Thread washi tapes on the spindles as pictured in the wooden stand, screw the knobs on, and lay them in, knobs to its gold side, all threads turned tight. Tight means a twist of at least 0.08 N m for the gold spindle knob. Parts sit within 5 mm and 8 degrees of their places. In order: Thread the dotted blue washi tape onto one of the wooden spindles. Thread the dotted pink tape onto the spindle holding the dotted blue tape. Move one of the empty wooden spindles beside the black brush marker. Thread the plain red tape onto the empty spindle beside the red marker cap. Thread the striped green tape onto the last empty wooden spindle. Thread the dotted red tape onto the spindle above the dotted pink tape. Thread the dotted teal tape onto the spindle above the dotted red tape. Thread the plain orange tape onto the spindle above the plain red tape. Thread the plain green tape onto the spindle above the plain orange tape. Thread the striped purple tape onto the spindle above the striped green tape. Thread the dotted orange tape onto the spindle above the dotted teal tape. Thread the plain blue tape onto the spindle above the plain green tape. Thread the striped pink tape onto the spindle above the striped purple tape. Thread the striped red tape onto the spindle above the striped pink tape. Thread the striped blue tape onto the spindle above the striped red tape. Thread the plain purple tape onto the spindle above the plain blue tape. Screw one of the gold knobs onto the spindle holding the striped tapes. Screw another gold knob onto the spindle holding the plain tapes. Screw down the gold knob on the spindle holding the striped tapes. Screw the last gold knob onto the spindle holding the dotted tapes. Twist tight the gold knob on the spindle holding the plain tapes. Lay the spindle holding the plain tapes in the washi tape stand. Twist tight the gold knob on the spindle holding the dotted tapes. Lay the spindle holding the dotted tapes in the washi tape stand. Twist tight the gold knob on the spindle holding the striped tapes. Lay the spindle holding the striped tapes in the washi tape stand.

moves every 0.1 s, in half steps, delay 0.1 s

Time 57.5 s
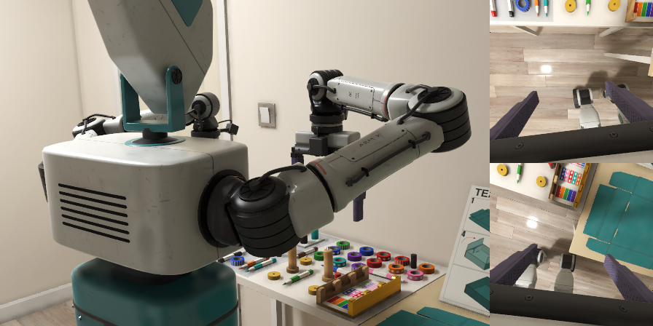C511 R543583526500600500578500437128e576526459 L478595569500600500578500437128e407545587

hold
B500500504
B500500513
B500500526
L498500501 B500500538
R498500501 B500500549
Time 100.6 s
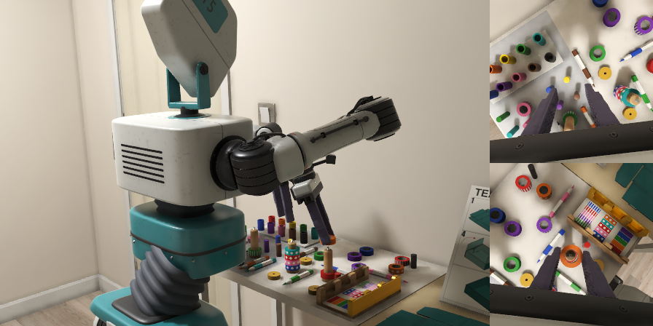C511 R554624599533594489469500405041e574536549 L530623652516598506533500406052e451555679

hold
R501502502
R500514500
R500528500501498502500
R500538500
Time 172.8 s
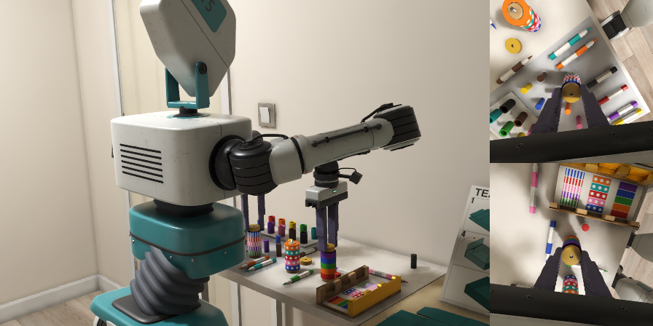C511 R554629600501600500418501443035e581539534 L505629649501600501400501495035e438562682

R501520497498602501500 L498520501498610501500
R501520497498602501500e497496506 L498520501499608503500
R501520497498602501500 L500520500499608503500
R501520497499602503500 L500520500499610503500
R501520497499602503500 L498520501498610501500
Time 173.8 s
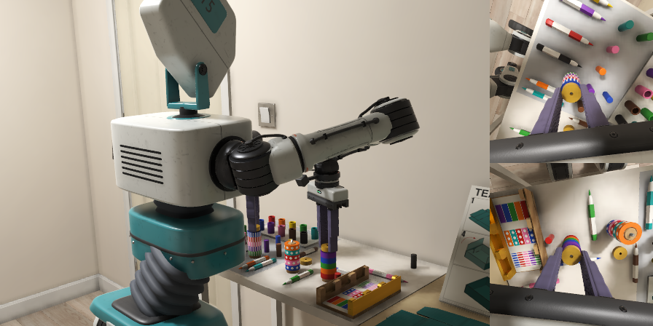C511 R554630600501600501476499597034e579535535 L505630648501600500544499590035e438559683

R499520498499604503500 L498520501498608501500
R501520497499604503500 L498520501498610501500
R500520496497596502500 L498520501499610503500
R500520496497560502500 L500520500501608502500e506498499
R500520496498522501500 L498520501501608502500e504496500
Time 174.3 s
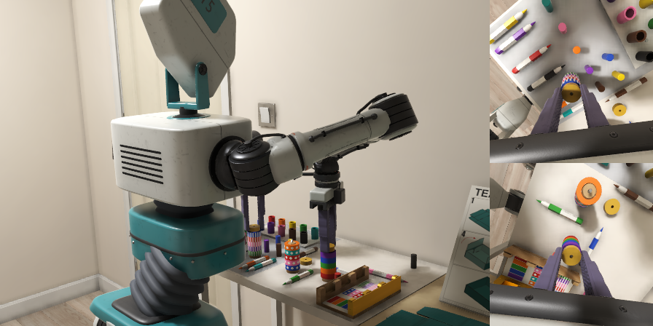C511 R554630600501600501561499579034e579533535 L505630649500600500600500508035e438558683

Re499502503 L497520499499610503500e501500497
L497520499499610503500
L497520502499610503500
L497520502499602503500
L497520502501564502500
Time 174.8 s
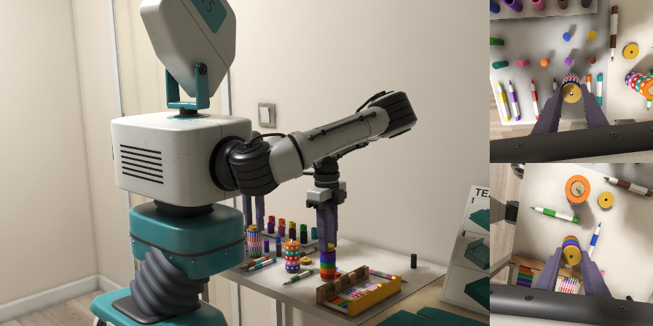C511 R554630600501600501565499576034e579533535 L506630648501600500566499425035e438557683

hold
hold
L497520502499502503500
hold
hold
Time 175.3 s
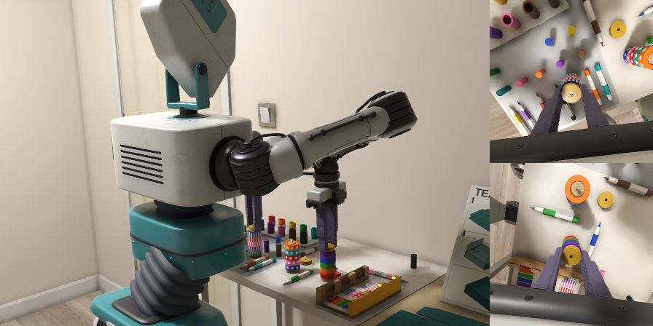C511 R554630600501600501565499576034e579533535 L505630648501600500542500409035e438557683

R502510496 L497510502
R502502496498500501517 L497502502499500503517
R501500497
L498500501501500502500
L498500501
hold
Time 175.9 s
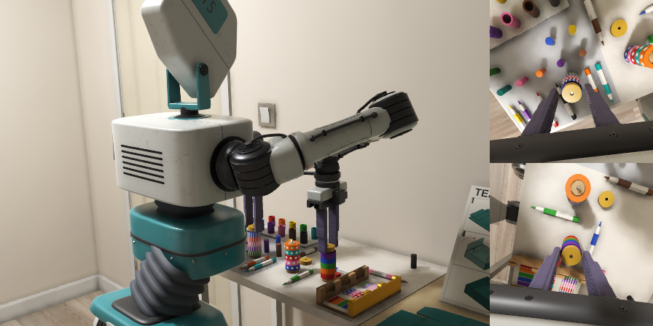C511 R554630600500600501565499576051e579533535 L505630649500600500542500409052e438557683

hold
R500500500 L500502500500494500500
R500486500502502503500 L500502500500458500500
R500474500506502506500 L502500499500420500500
R505474493512502514500 L500500500500404500500e500496500
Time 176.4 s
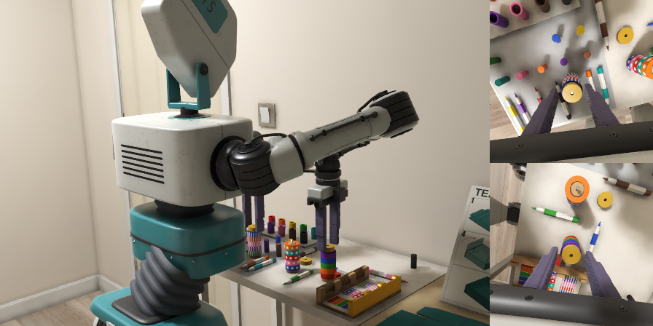C511 R554627600499600502566500575051e579532534 L505630649500600500561500421052e438557683

R511480487520504523500 L500502500500402500500
R516490484523506528500 L502500499500400500500
R517502481525506527506 L500500500500400500500
R517508481524506525500 L500502500500402500500
R518508480524506525500 L499502498500402500500
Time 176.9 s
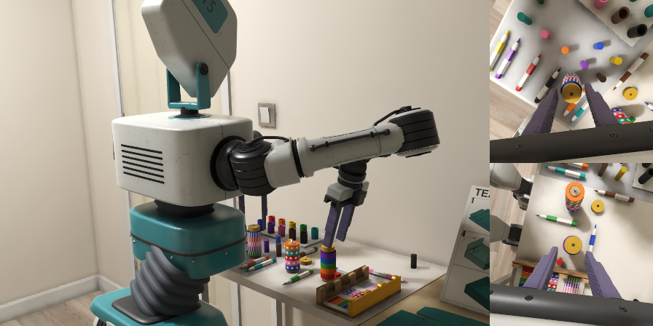C511 R557624595477595522569500572051e582539511 L505630649500600500600500504052e438557683

R518510480526506524500 L500502500500400500500
R518512480526506524500 L500500500500400500500e502498499
R517512481524506525500 L500500500500402500500
R514514485524506525500 L500500500500402500500
R508514493520504518500 L500502500500402500500
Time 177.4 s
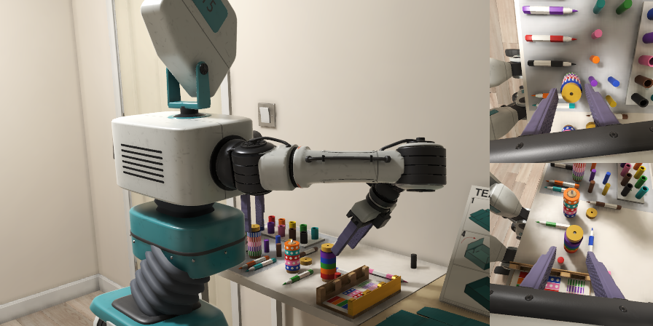C511 R563627590456576547574501568057e579553488 L505630648500600499546501589052e438558683

R502512499513502511500 L501500502500402500500
R501506502507502505500 L500500500500400500500
L500498500500408500500e500496500
R500502500 L500484500501444502500
R498502501500500500500 L503468498501480502500
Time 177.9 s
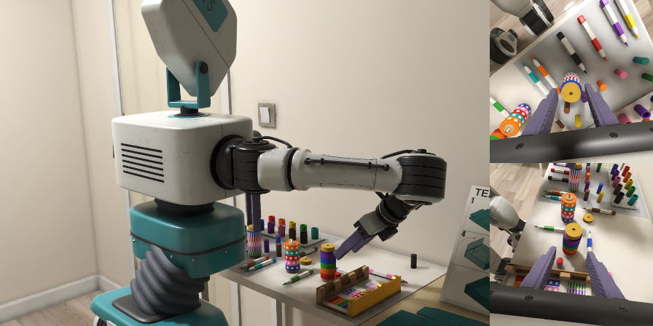C511 R563629590453571553575500567057e578555486 L505629649500600500470500595052e438559683

L520460491500488500500
L538464482500480500500
L556490472500474500500
L570516466500470500500
L574530464500468500500
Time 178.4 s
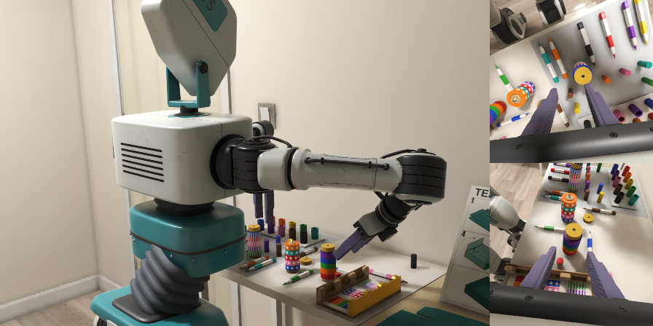C511 R563629590453571553575500567057e578555486 L515622644500600500451500587052e447556681

L572534465502466499500
L570536466501466497500
L571538468501468497500
L565546469499468498500
L557548474499470498500
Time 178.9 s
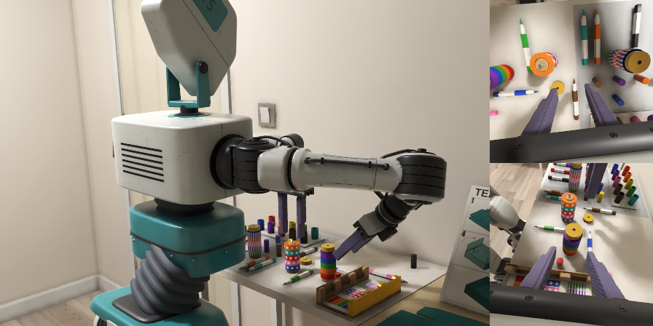C511 R563629590453571553575500567057e578555486 L537634633500600500424500565052e471563669

L537544483502478499500
L518536492502484499500
L507520496
L502506499
hold
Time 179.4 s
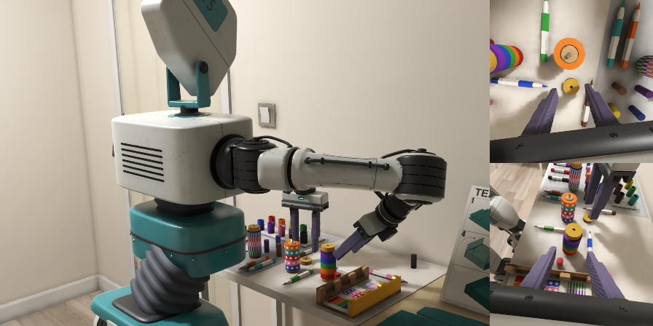C511 R563629590453571553575500567057e578555486 L542642631500600500416500554052e475567664

hold
L501516502499500498500
L501532502
L499538503
L500534500
L499526498
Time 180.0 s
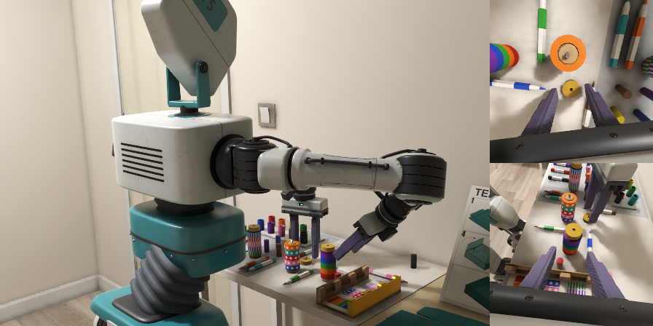C511 R563629590453571553575500567057e578555486 L542647631500600500416500554052e475570664

L500516500
L500508500
hold
L500500500
L500500500500500500473
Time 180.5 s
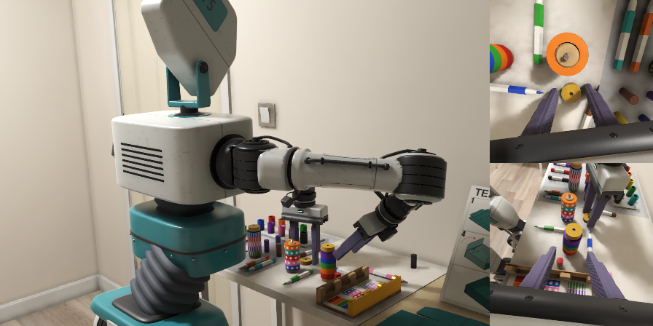C511 R563629590453571553575500567057e578555486 L542651631501600500416501554052e475572663

hold
hold
hold
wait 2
L500496500
L500480500
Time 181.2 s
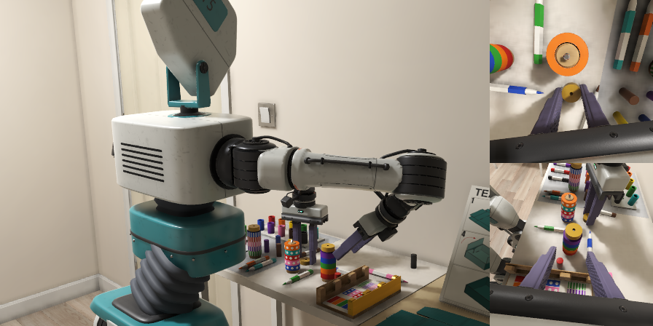C511 R563629590453571553575500567057e578555486 L542651631501600500416500554035e475571663

L500460500500496500500
L499434498500490500500
L495412496500484500500
L490404487500482500500
L481410476499482503500e501452506
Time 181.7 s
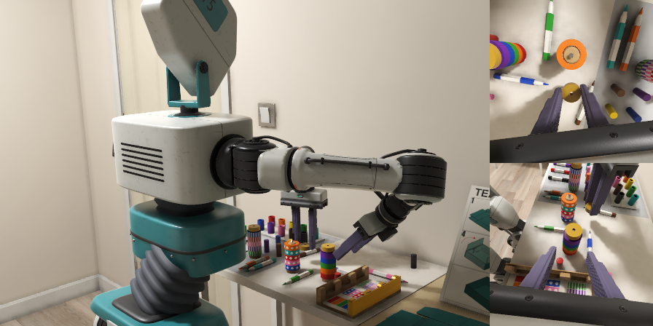C511 R563629590453571553575500567057e578555486 L542634630501600500411501546035e474562666

L463438457499482503500e500466504
L452468442500482500500e498484504
L459496450500486500500
L472514468499490503500
L486514485
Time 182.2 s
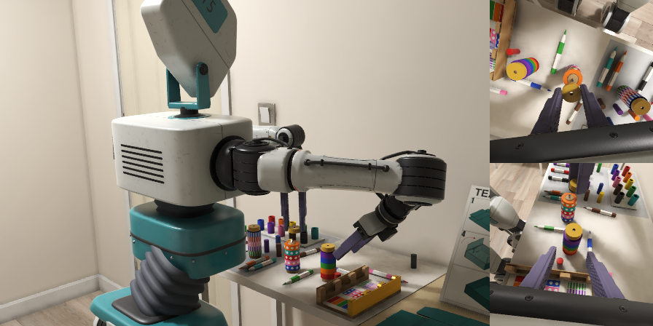C511 R563629590453571553575500567057e578556486 L532623618501600501405501532035e474558667

hold
hold
hold
L501510497
L501518497
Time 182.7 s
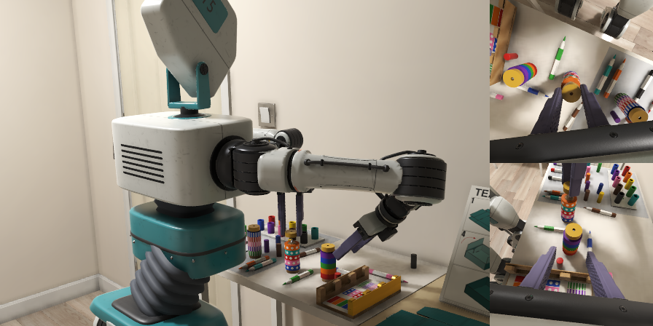C511 R563629590453571553575500567057e578556486 L531625617500600500405500531035e474559666

L502516499
L502512499
L500510500
L500510500
L500512500
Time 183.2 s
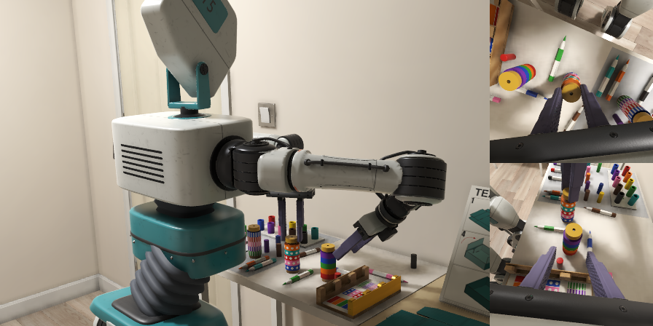C511 R563629590453571553575500567057e578556486 L531629617500600500405500531035e474561666

L500516500500508500500
L500516500500544500500
L498516501498584501500
L498516501498602501500
L498516501500606500500
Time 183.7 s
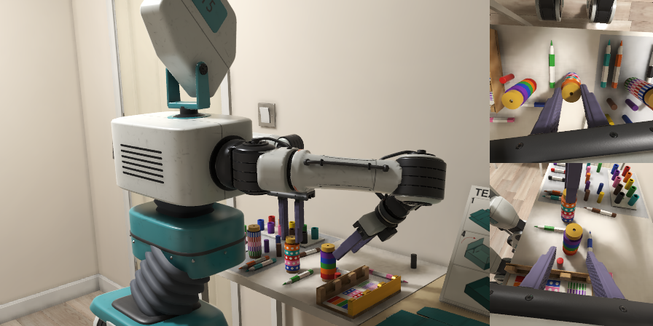C511 R563629590453571553575500567057e578556486 L531629617500600500427500568035e474560666

L498516501500606500500
L498516501498606501500
L498516501498606501500
L498516501500606500500
L498516501500606500500
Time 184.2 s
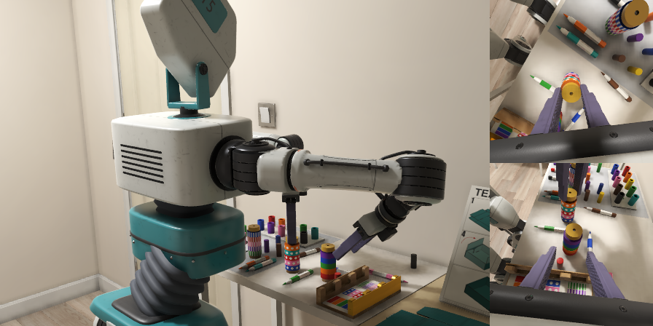C511 R563629590453571553575500567057e578556486 L531629617500600500518500598035e474559666

L498516501501606502500
L498516501501606502500
L498516501500606500500
L498516501500606500500
L498516501501606502500
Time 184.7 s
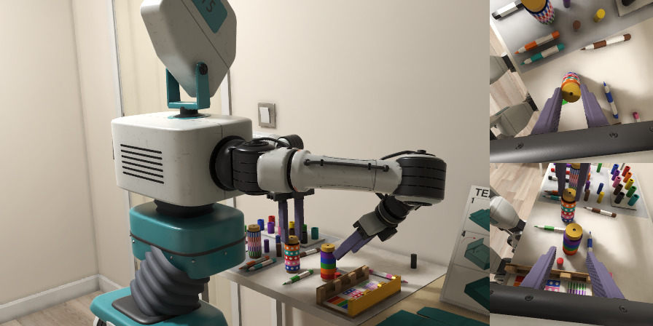C511 R563629590453571553575500567057e578556486 L531629617500600500596500528035e474558666

L498516501501606502500
L498516501501606502500
L498516501500606500500
L498516501500606500500
L498516501501606502500
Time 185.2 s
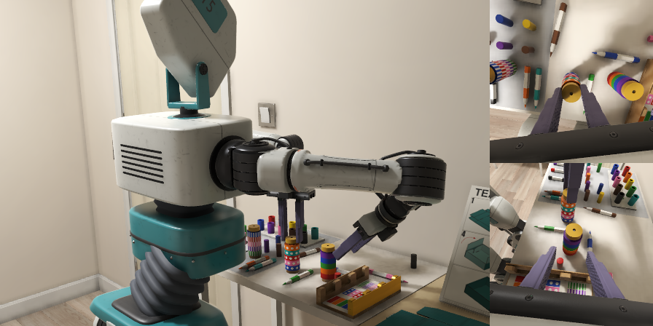C511 R563629590453571553575500567057e578556486 L531629617501600500575500434035e475557666

L500516500501606502500
L498516501501606502500
L498516501500606500500
L498516501500606500500
L498514501500598500500
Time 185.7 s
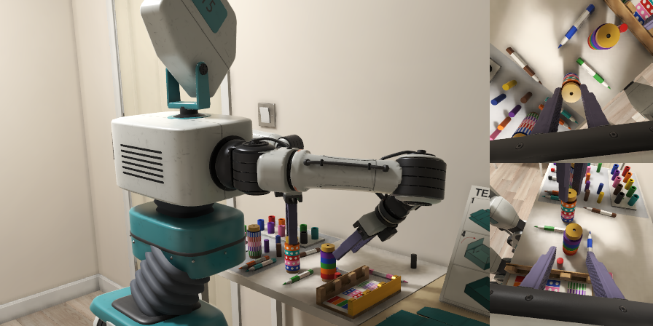C511 R563629590453571553575500567057e578556486 L531629617501600500484500401035e475556666

L498508501501560502500
L498504501501522502500
L498502501
hold
hold
L498502501500500500511
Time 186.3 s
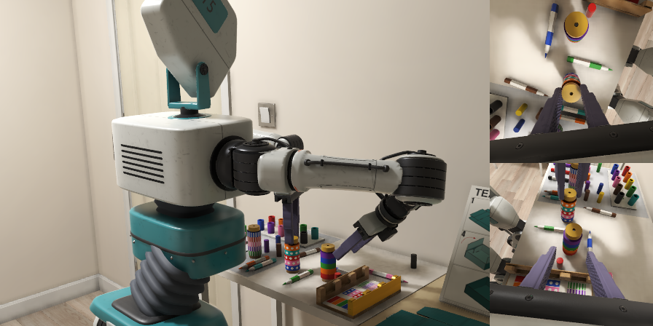C511 R563629590453571553575500567057e578556486 L531629617500600500458500409035e475556666

hold
L500502500
hold
L500500500501476502500
L500500500500434500500
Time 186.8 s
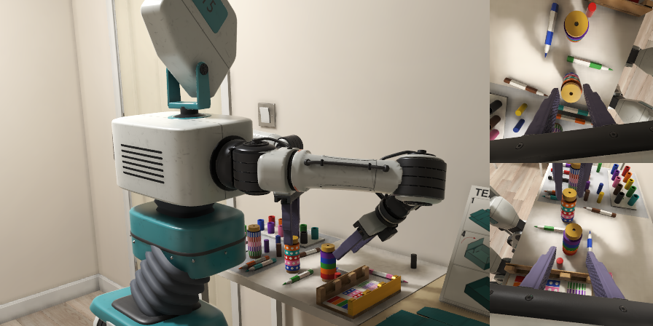C511 R563629590453571553575500567057e578556486 L531629617500600500460500408046e475556666

L500500500500406500500
L500500500500398500500
L500500500500396500500e502492499
L500500500500396500500
L500500500500396500500
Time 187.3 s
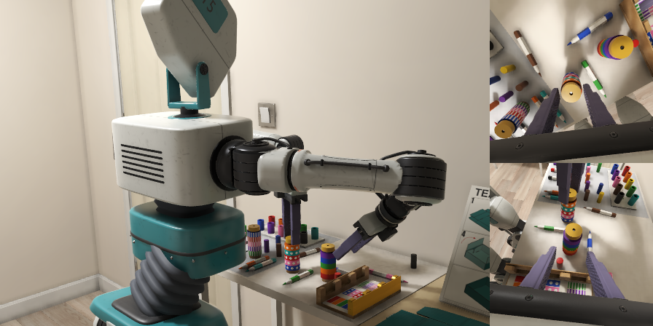C511 R563629590453571553575500567057e578556486 L531629617500600500548500412046e475555666

L500500500500398500500
L500500500500398500500
L500500500500396500500
L500500500500396500500
L500500500500396500500
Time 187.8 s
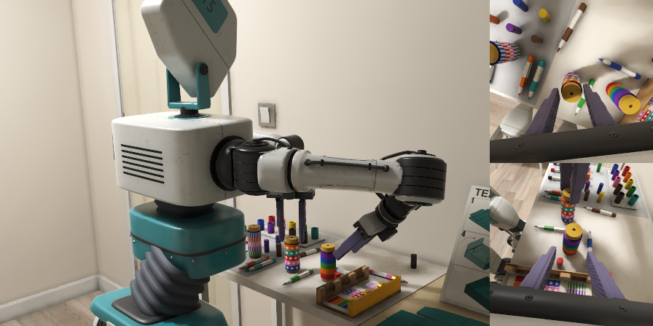C511 R563629590453571553575500567057e578556486 L531629617500600500598500482046e475556666

L500500500500396500500
L500500500500398500500
L500500500500398500500
L500500500500396500500
L500500500502396499500
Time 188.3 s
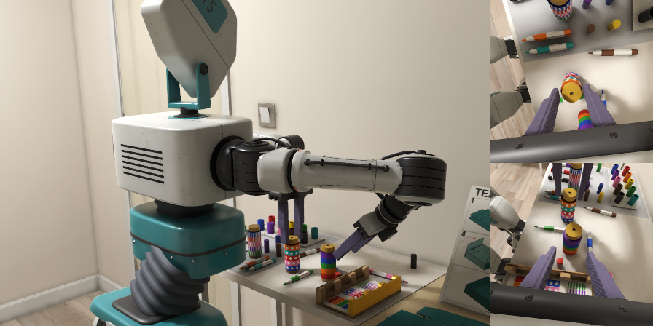C511 R563629590453571553575500567057e578556486 L531629617499600500561501579046e475557666

L500500500502396499500
L502500499500396500500
L500500500500398500500
L500500500500398500500
L500500500500396500500
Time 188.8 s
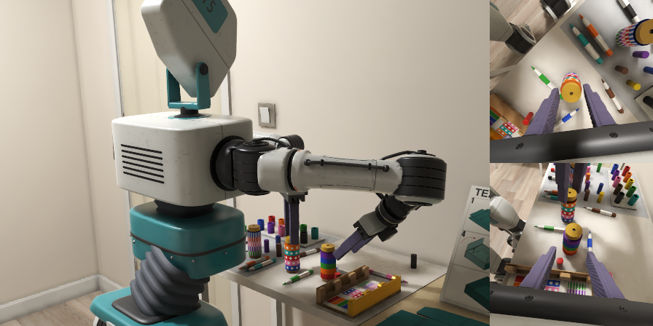C511 R563629590453571553575500567057e578556486 L531629617500600500466500594046e474558666

L500502500500396500500
L500502500500396500500
L500500500500396500500
L500498500500398500500
L500500500500398500500
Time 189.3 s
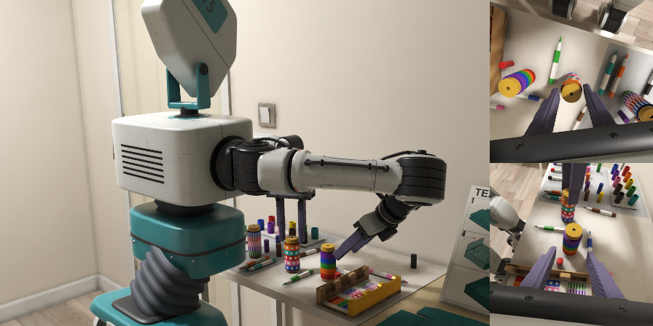C511 R563629590453571553575500567057e578556486 L531629617500600499403500522046e474560667

L500500500500396500500
L500500500501420502500
L500500500501462502500
hold
hold
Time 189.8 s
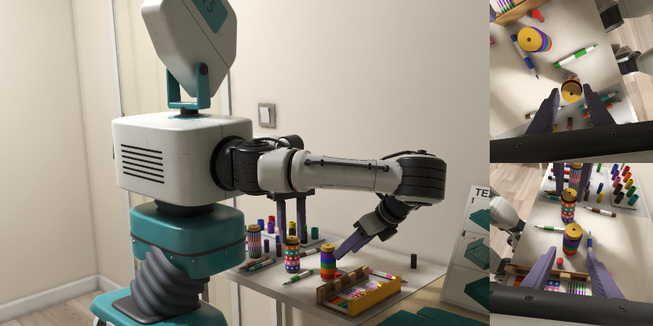C511 R563629590453571553575500567057e578556486 L531629617500600500410500457046e474561666

L500500500500502500478
hold
hold
hold
L500502500
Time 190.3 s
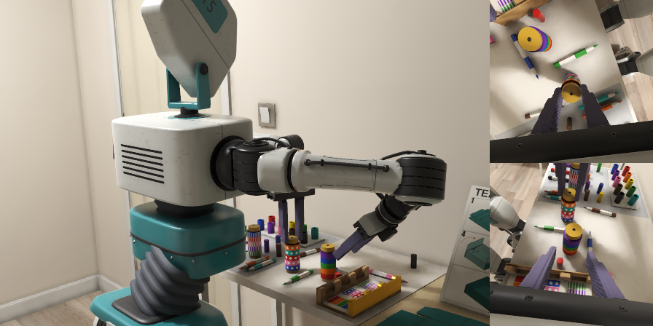C511 R563629590453571553575500567057e578556486 L531629617500600500409500458035e474561666

L500506500
L500512500500506500500
L498514501500544500500
L498514501500584500500
L498514501500600500500e500496500
L500514500500604500500e502496499
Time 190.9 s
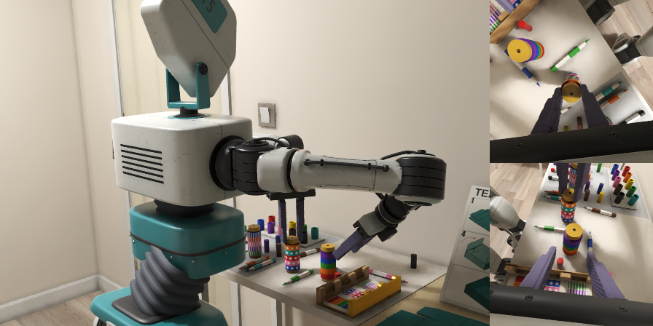C511 R563629590453571553575500567057e578556486 L531629617500600500401500489035e474560666

L500514500500606500500e502498499
L500514500500606500500e500502500
L498514501498604501500e500498500
L498514501498604501500e498500501
L498514501500606500500
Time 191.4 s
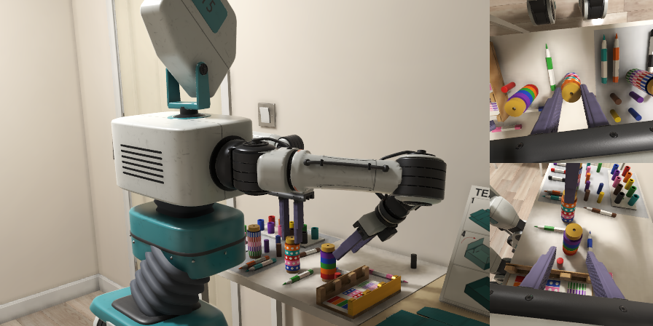C511 R563629590453571553575500567057e578556486 L531629617500600500445500583035e475558666

L500514500500606500500
L500514500500604500500
L500514500500604500500
L498514501498606501500
L498514501498606501500
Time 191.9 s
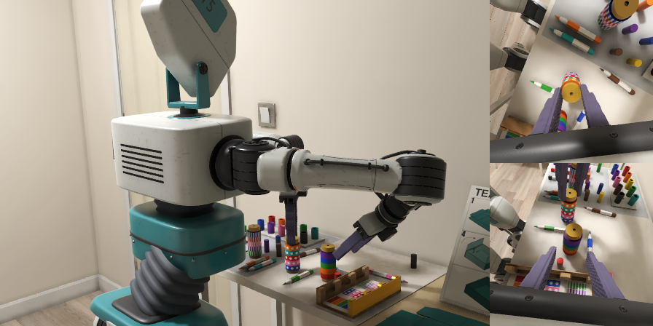C511 R563629590453571553575500567057e578556486 L531629617500600500531500595035e475557666

L498514501500604500500
L500514500500604500500
L500514500501606502500
L500514500500606500500
L498514501500604500500
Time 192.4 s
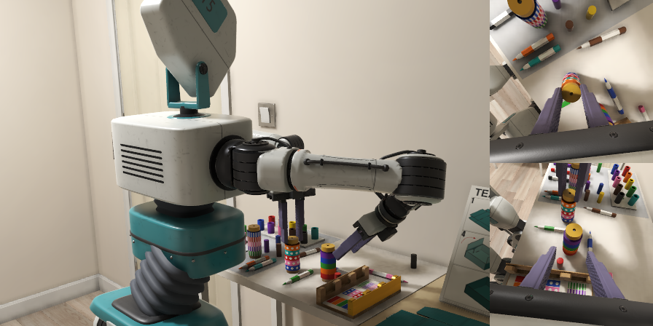C511 R563629590453571553575500567057e578556486 L531629617500600500597500526035e475556666

L498514501500604500500
L498514501500606500500
L500514500501606502500
L500514500501604502500
L498514501500604500500
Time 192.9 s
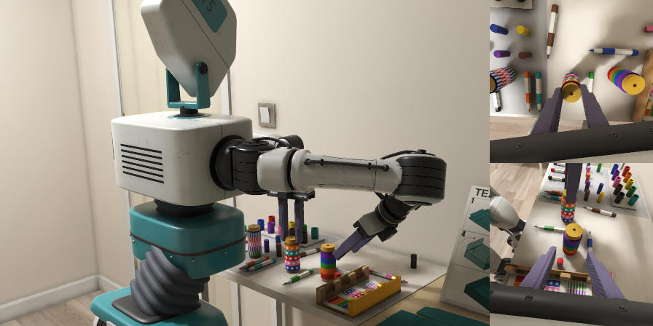C511 R563629590453571553575500567057e578556486 L531629617500600501567501426035e475555666

L498514501500606500500
L498514501500606500500
L500514500500604500500
L498512501500596500500
L498508501501560502500
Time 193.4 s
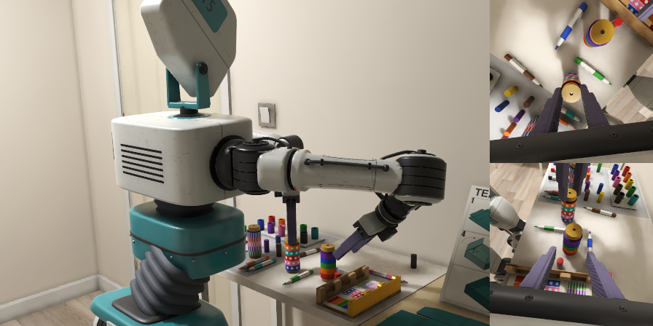C511 R563629590453571553575500567057e578556486 L531629617501600500484500401035e475555666

L498502501501522502500
hold
hold
L498502501500500500511
hold
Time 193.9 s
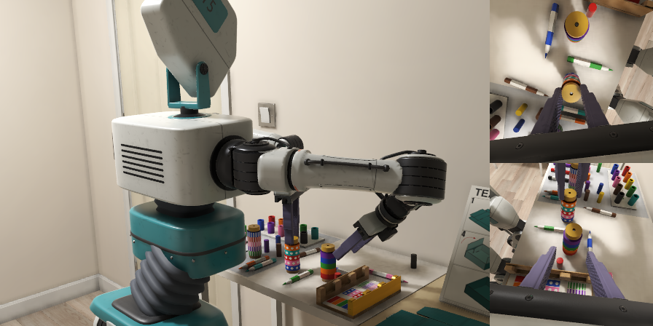C511 R563629590453571553575500567057e578556486 L531629617501600500458501409035e475555666

hold
L500502500
L502500499501494502500
L500500500500456500500
L500500500500416500500
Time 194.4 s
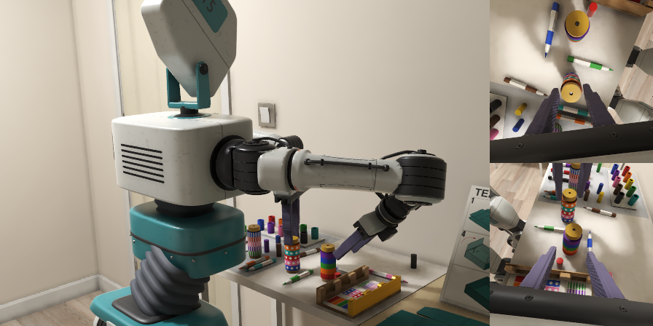C511 R563629590453571553575500567057e578556486 L531630617500600501464501407046e475555666

L500500500500400500500
L502500499500398500500
L500500500500396500500e502494499
L500500500500396500500
L500500500500396500500
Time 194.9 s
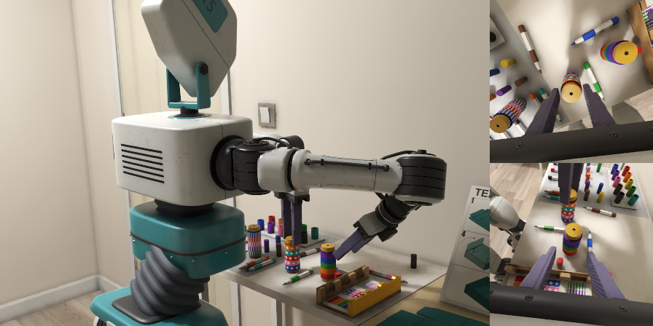C511 R563629590453571553575500567057e578556486 L531630617500600501548501412046e475555666

L500500500500396500500
L500500500500398500500
L500500500499398498500
L500500500499396498500
L500500500500396500500
